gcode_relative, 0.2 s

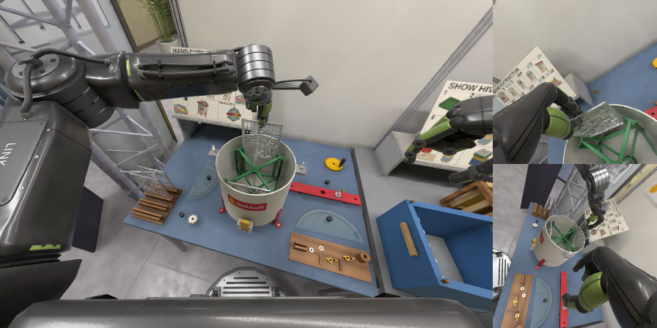R 264 -307 1191, 0 0 -100, 65 76 0, 30, tips 15 16 124, 15 78 125, 6 44 74, -10 40 66, -21 39 59. L 521 -52 1091, 7 0 -100, -98 17 -7, 0, tips 15 -38 124, 24 -50 125, 6 -52 124, -10 -43 56, -22 -41 51. Base. Camera 99 -3 1396, 64 0 -77, 0 -100 0

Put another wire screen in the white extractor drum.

T1 G91 G1 X0.0 Y0.0 Z0.0 A0.0 B0.0 C0.0 S29.9
T2 G91 G1 X3.6 Y-1.5 Z-32.3 A0.3 B0.3 C-0.2 S0.0
T2 M100 (middle) 0.4 1.4 -1.1
